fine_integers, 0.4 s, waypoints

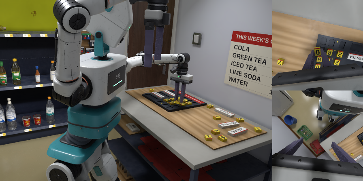R 340 -153 424, 0 0 -100, 0 100 0, 128. L 377 446 77, 0 0 -100, -92 38 0, 27. Base. Camera 536 -972 584, -28 91 -31, 95 31 5
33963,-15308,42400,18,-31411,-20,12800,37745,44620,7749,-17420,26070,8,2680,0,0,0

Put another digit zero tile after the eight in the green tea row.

34066,-15416,42318,19,-31413,-12,12800,36300,46463,6149,-12669,28684,60,0,-35,-6,2
